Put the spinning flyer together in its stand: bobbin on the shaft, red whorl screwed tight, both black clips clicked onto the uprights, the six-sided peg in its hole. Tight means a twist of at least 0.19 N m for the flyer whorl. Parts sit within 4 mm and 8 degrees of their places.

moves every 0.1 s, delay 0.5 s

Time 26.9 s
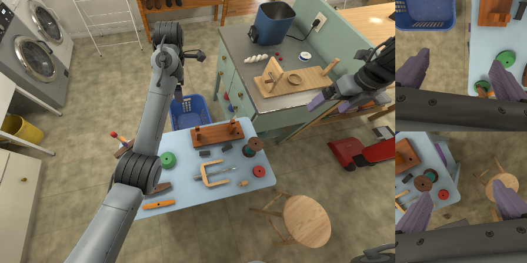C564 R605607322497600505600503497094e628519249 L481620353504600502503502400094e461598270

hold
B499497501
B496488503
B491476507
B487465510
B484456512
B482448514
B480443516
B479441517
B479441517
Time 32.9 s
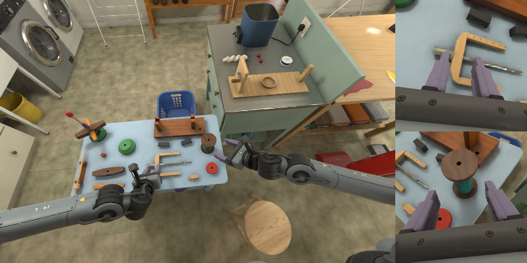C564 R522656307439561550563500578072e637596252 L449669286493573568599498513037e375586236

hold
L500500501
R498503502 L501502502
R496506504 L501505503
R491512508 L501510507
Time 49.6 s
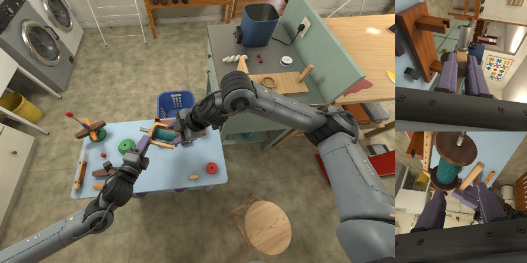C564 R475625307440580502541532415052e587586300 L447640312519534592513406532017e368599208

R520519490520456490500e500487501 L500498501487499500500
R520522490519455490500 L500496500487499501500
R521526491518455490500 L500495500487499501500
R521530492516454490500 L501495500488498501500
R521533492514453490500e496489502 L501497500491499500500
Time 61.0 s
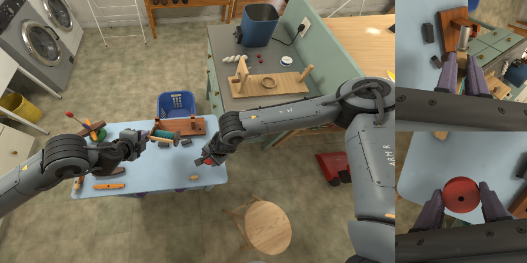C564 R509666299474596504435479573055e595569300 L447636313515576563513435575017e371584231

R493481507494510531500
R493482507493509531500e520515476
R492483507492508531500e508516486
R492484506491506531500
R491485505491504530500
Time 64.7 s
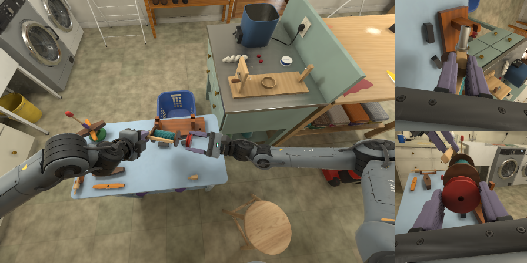C564 R486642310402504520518471594055e617599279 L446636312515576563513435575017e371584231

R492500502517499496500
R494500501511499498500
R497500501503500499500
R498500500489500502500
R498500500475501505500
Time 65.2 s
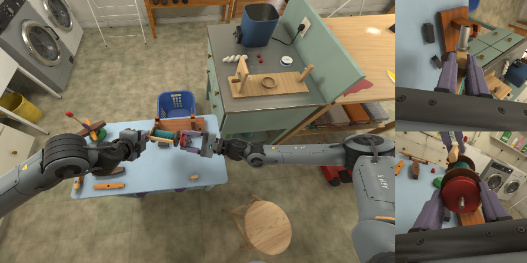C564 R480642311402504520513435575055e611599283 L446636312515576563513435575017e371584231

R499500500461501508500
R499499500451501511500
R499499500446502512500
R499499500445502512500e502506495
R499500500445502512500
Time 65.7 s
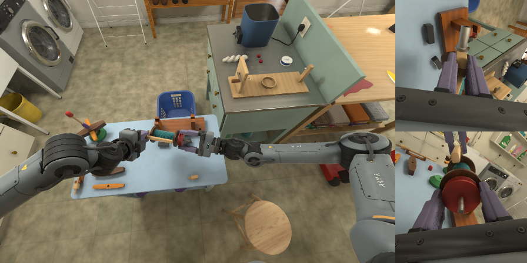C564 R479642312402504520515450585055e610600284 L446636312514576563513435575017e371584231

R499499500445502512500
R499500500444502512500
R498499500444502512500
R498499500445502511500
R499499500445502511500e500506495
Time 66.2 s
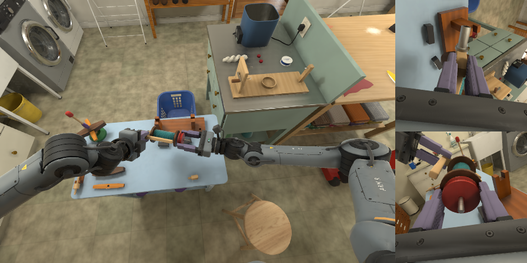C564 R479642312402503519519538590055e612604280 L446636313514576563513435575017e371584231

R499500500444502512500
R499500500445502512500
R498500500445502511500
R498500500445502511500
R499500500445502511500e500507494
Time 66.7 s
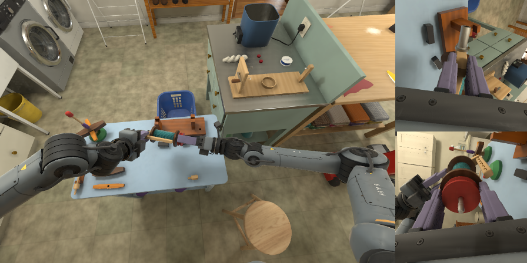C564 R479642312402503519505599512055e613608276 L446636312515576563513435575017e371584231

R499500500444502512500
R499499500445502512500
R498499500445502511500
R498500500445502511500e499506494
R499500500444502512500
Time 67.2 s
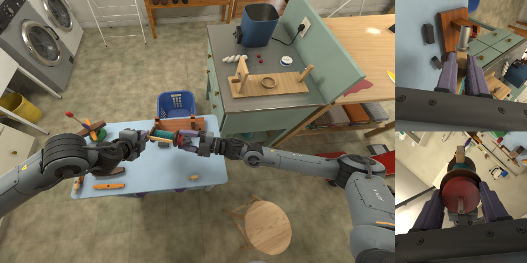C564 R479642312402502520485560421055e613613272 L446636312515576563513435575017e371584231

R499500500445502512500
R498500500445502512500
R498499500445502512500e498508493
R499499500445502511500
R499499500445502511500
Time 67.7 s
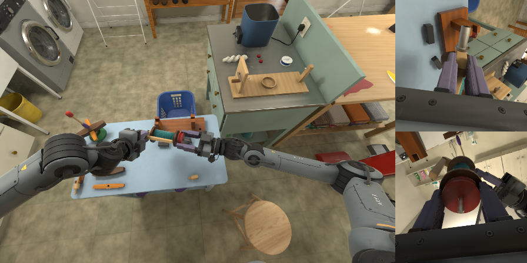C564 R479642312402503521480460411055e613617268 L446636313515576563513435575017e371584231

R498500500446502511500
R498500500454502510500e497508494
R499500500465502507500
R499500500480501504500
hold
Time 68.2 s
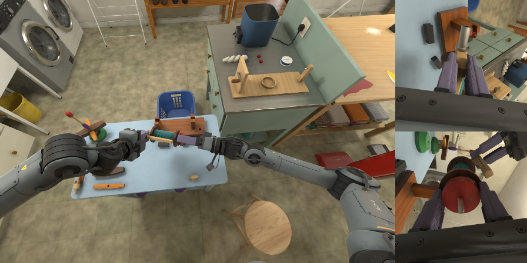C564 R479642312402504520494401489055e613621263 L446636313515576563513435575017e371584231

R498500500498500500500
hold
R499500500499500500511
hold
hold
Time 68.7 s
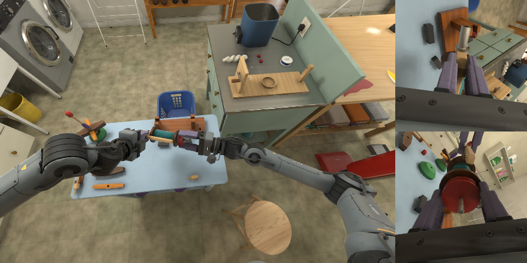C564 R481646310402504520505409541055e615628260 L449640310514576563513435575017e374588229

hold
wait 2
R500500500504500499500
R500500500523499495500
R500500500543499491500
R500499501553498489500
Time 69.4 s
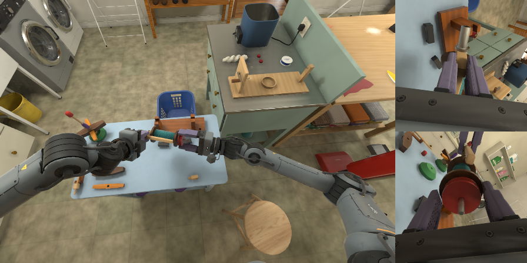C564 R481646310402504519505409541066e615628260 L449640310515576563513435575017e375588229

R500500500555498488500e503488511
R500500500555498488500
R500500500554498488500
R500500500554498488500
R501500500555498488500
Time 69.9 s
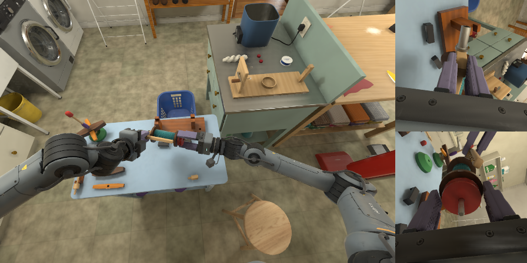C564 R481646310402504520496400499066e616626262 L450640310515576563513435575017e375588229

R500500501555497489500e501490510
R500500500554497489500
R500499501554498488500
R500500500555499488500
R500500500555498488500
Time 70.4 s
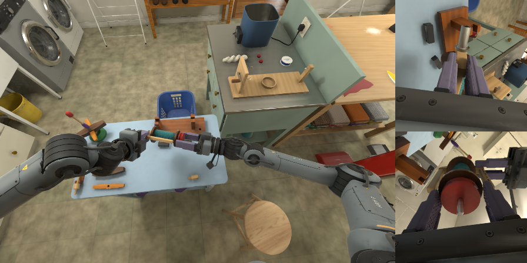C564 R478642312402504521480453414066e613617268 L446636312515576563513435575017e371584231

R500500500554498488500e499491509
R500500500555498489500
R500500500555498489500
R500500500554498488500
R500500501554498488500e498491509
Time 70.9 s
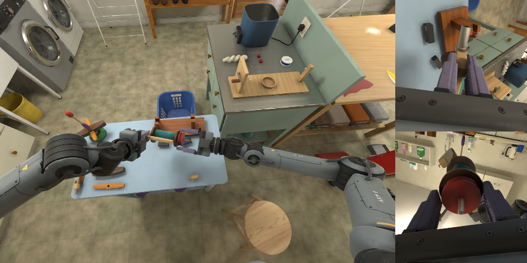C564 R478642312402504521485554417066e613613272 L446636312515576563513435575017e371584231

R500500500555498488500
R500499500555498489500
R500500500554498489500
R499500500554498488500e497491509
R499500500555498488500
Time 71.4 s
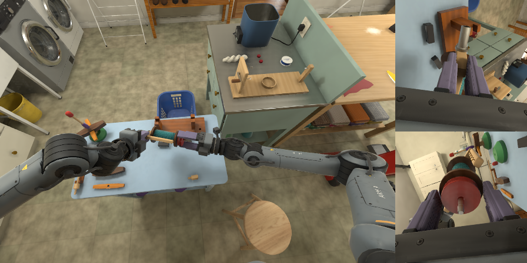C564 R478642312402504520507599515066e613608276 L446636312515576563513435575017e371584231

R500500501555498489500
R500500500554498489500
R500500500554498488500
R500500500555498488500e496490508
R500500500551498489500
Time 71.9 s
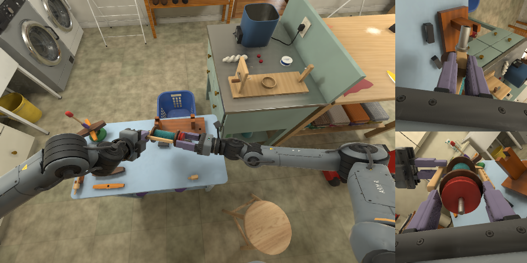C564 R478642312402504520520543588066e611604280 L446636312515576563513435575017e371584231

R500500500531499493500
R500500500511500498500
hold
hold
hold
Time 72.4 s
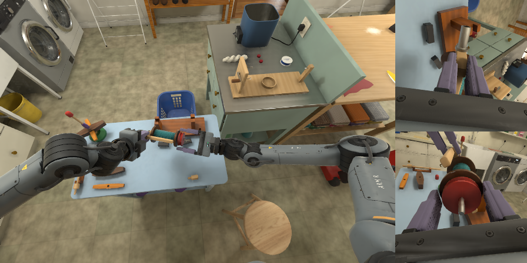C564 R481646310402503520514443581066e613603283 L450640310515576564513435575017e375587229

hold
R501500499
R502500499500499500494
hold
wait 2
R500500500500500500494
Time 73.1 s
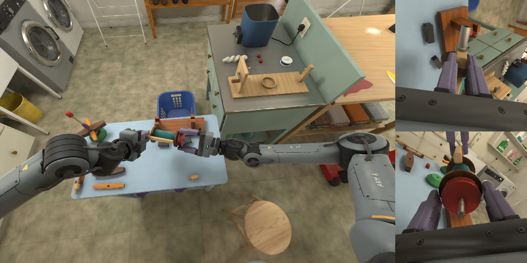C564 R478642312402503521512429569066e610600284 L446636312515576563513435575017e371584231

hold
R500500500500500500494
hold
R500500500498500500494
R500500500487500502500 L500499500501500499500
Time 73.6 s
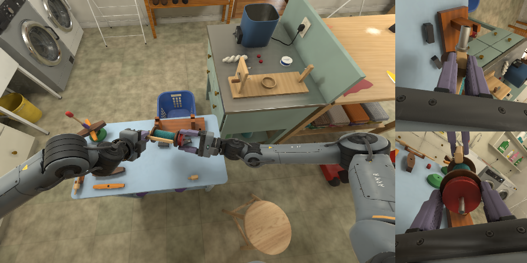C564 R479642311402503520512429569055e610600284 L446636312515576563513435575017e371584231

R500500500475501505500 L500500500503500499500
R500501500461501508500 L500500499505500498500
R500501499451502510500e501506496 L500501498507500498500
R500500500447502511500 L500501498509500498500
R500500500446502511500 L500501498510500497500
